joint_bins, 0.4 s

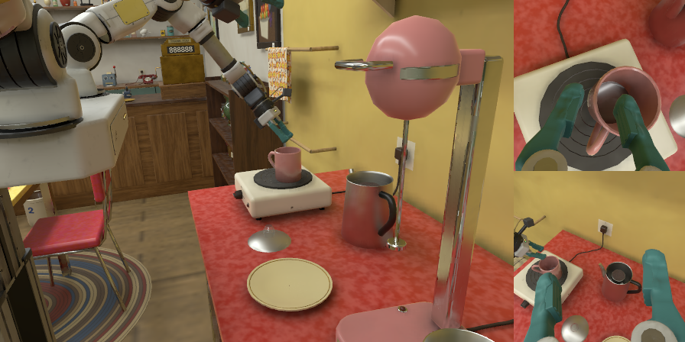R joints 91 61 118 146 62 -32 57, 431 -68 1384, 83 44 -35, 54 -79 29, 72. L joints 33 59 18 88 -124 -23 -113, 586 259 1065, 52 -37 -77, -58 -81 0, 28. Torso joints 889. Camera 240 -761 1326, 23 92 -32, 97 -26 -5

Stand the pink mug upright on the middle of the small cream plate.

128 128 128 128 128 128 128 255 123 156 130 107 131 134 119 99 128
